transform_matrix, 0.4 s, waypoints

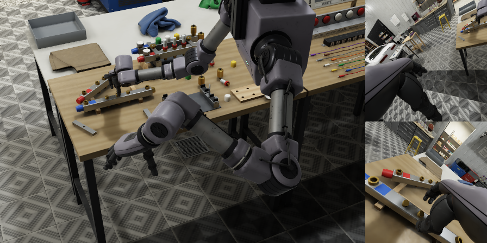R 518 -529 89, 1 -2 -100, 29 -96 2, 54, tips 15 12 124, 24 81 125, 5 82 125, -11 40 66, -27 38 59. L 480 400 458, 0 0 -100, -82 57 0, 96, tips 15 12 123, 26 -105 124, 5 -106 125, -16 -106 122, -40 -102 103. Base. Camera 499 1349 1335, -12 -78 -61, -99 16 -1
right matrix: 0.957 0.289 0.009 0.518 0.289 -0.957 -0.022 -0.529 0.003 0.024 -1.000 0.089; gripper: 0.054; thumb: 0.015 0.012 0.124; index: 0.024 0.081 0.125; middle: 0.005 0.082 0.125; ring: -0.011 0.040 0.066; little: -0.027 0.038 0.059
left matrix: -0.573 -0.820 -0.002 0.480 -0.820 0.573 -0.003 0.400 0.004 -0.001 -1.000 0.458; gripper: 0.096; thumb: 0.015 0.012 0.123; index: 0.026 -0.105 0.124; middle: 0.005 -0.106 0.125; ring: -0.016 -0.106 0.122; little: -0.040 -0.102 0.103
base: 0.000 0.000 0.000

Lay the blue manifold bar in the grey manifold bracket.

right matrix: 0.957 0.290 0.008 0.518 0.290 -0.957 -0.023 -0.527 0.001 0.025 -1.000 0.056; gripper: 0.044; thumb: 0.015 0.018 0.124; index: 0.023 0.075 0.125; middle: 0.005 0.076 0.125; ring: -0.012 0.040 0.065
